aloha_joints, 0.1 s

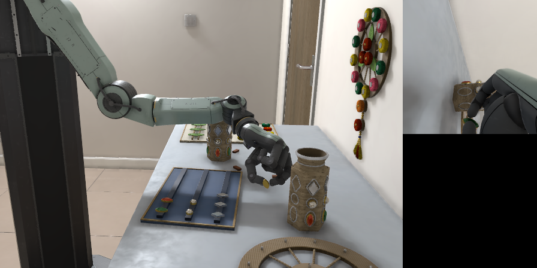R joints -53 26 66 -63 -66 24, 631 389 52, 50 -56 -66, 84 49 22, 2, tips 22 41 129, 25 69 131, 8 54 76, -14 51 68. Torso joints 644. Camera 1261 -188 431, -82 50 -29, 52 85 1
[-0.924, 0.462, 1.155, -1.106, -1.153, 0.425, 0.02, 0.022, 0.041, 0.129, 0.025, 0.069, 0.131, 0.008, 0.054, 0.076, -0.014, 0.051, 0.068, 0.644]

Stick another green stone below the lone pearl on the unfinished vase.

[-0.915, 0.503, 1.046, -1.164, -1.052, 0.364, 0.00, 0.023, 0.047, 0.126, 0.026, 0.063, 0.128, 0.008, 0.054, 0.076, -0.014, 0.051, 0.068, 0.644]
